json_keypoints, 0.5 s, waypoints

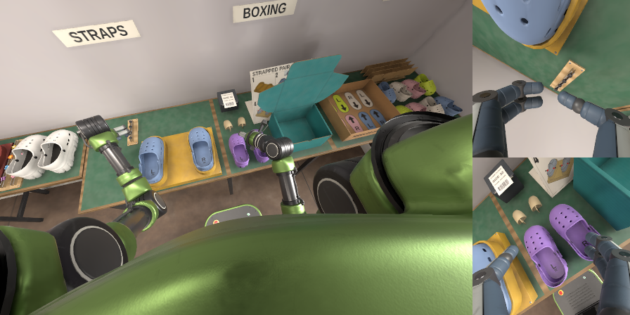R 447 -186 962, 54 -12 -84, -51 -84 -21, 105, tips 0 -62 145, 12 60 147, -12 60 147. L 630 427 942, 55 -14 -82, -27 90 -33, 19, tips 0 18 128, 12 -19 130, -12 -19 130. Base. Camera 90 -14 1620, 39 -10 -92, -25 -97 0
{"right": {"points": [382.9, -172.0, 1062.2, 478.9, -133.8, 974.7, 415.7, -238.6, 949.1], "thumb": [0.0, -61.7, 145.1], "index": [11.5, 60.4, 146.5], "middle": [-11.5, 60.5, 146.7]}, "left": {"points": [563.6, 444.1, 1040.2, 624.7, 445.2, 935.1, 635.3, 409.8, 948.2], "thumb": [0.0, 17.6, 127.8], "index": [11.5, -18.8, 129.5], "middle": [-11.5, -18.6, 129.5]}, "base": [0.0, 0.0, 0.000]}

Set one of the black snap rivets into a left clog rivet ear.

{"right": {"points": [383.0, -171.8, 1062.2, 479.0, -133.7, 974.7, 415.7, -238.6, 949.1], "thumb": [0.0, -61.1, 145.1], "index": [11.5, 60.3, 146.5], "middle": [-11.5, 60.8, 146.6]}, "left": {"points": [649.8, 480.3, 957.7, 717.3, 496.8, 857.6, 729.2, 457.5, 868.0], "thumb": [0.0, 20.6, 129.8], "index": [11.5, -18.8, 130.5], "middle": [-11.5, -19.6, 130.5]}, "base": [0.0, 0.1, 0.000]}
